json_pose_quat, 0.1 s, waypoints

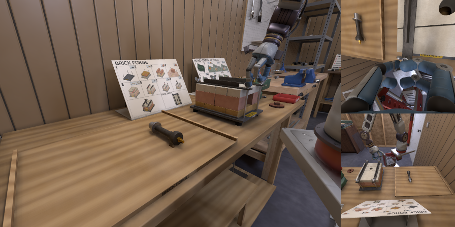R 403 -389 999, 34 25 -91, -42 -82 -39, 0, tips 0 0 147, 18 11 109, -18 11 109, -18 -11 109. Base. Camera 501 288 1096, 30 -89 -34, -95 -32 -1
{"arm": {"position": [0.403, -0.389, 0.999], "rotation": [0.169, -0.944, 0.248, -0.137], "gripper": 0.000, "thumb": [0.000, 0.000, 0.147], "index": [0.018, 0.011, 0.109], "middle": [-0.018, 0.011, 0.109], "ring": [-0.018, -0.011, 0.109]}, "base": [0.000, 0.000, 0.000]}

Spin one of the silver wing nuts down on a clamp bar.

{"arm": {"position": [0.420, -0.400, 0.999], "rotation": [0.172, -0.941, 0.257, -0.137], "thumb": [0.000, -0.001, 0.147], "index": [0.018, 0.011, 0.108]}}
